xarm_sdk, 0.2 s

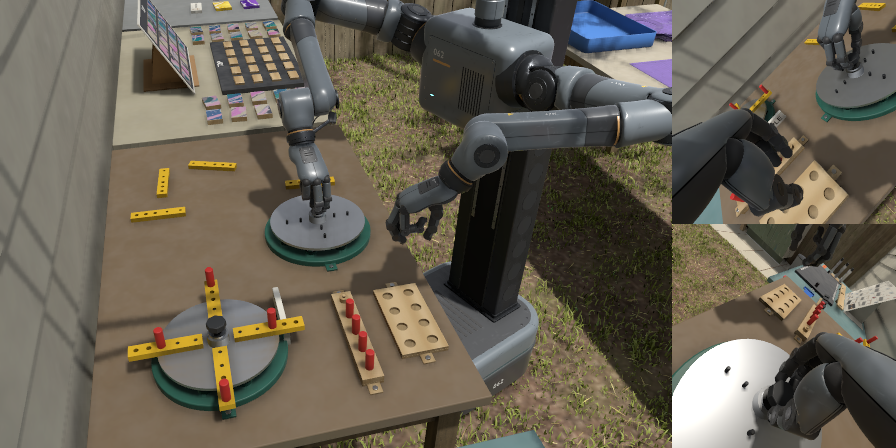R 528 -15 89, 0 -2 -100, 28 96 -2, 27, tips 15 25 123, 25 68 124, 6 68 124, -14 42 57. L 502 279 165, 0 0 -100, -82 57 0, 33, tips 17 -22 124, 26 -72 125, 6 -71 125, -13 -40 66. Base. Camera 1182 962 871, -48 -66 -58, -81 59 0
right.set_servo_cartesian([528.4, -15.1, 88.6, -178.8, 0.3, 163.7])
right.set_gripper_position(235)
right.move_thumb(15.3, 24.9, 123.4)
right.move_index(25.5, 68.3, 124.4)
right.move_middle(5.6, 67.7, 124.2)
right.move_ring(-13.5, 42.3, 56.5)
left.set_servo_cartesian([501.5, 279.3, 164.5, 179.9, 0.1, -125.0])
left.set_gripper_position(295)
left.move_thumb(17.3, -21.7, 123.9)
left.move_index(25.8, -71.9, 125.3)
left.move_middle(5.6, -71.1, 124.6)
left.move_ring(-13.1, -40.4, 66.5)
base.move(0.0, 0.0, 0.0)

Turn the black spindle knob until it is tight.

right.set_servo_cartesian([527.3, -15.2, 87.4, -179.2, 0.9, 151.2])
right.set_gripper_position(104)
right.move_thumb(20.6, 56.2, 111.7)
right.move_index(24.5, 53.3, 119.6)
right.move_middle(5.6, 53.7, 118.6)
right.move_ring(-13.3, 41.5, 57.0)
left.set_servo_cartesian([501.8, 279.2, 164.5, 179.9, 0.2, -125.0])
left.set_gripper_position(294)
left.move_thumb(17.3, -21.8, 123.9)
left.move_index(25.4, -72.0, 125.2)
left.move_middle(5.6, -71.2, 125.0)
left.move_ring(-13.2, -40.4, 66.2)
